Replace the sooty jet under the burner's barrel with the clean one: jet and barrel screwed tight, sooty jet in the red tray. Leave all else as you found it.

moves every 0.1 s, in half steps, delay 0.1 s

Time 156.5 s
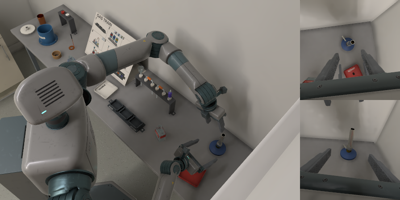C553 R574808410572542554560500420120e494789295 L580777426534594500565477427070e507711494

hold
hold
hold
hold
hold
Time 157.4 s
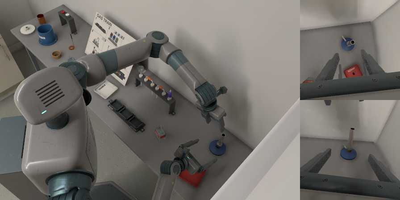C553 R574809410572542554560500420120e494789295 L581777426534594500565477427070e507711494

done
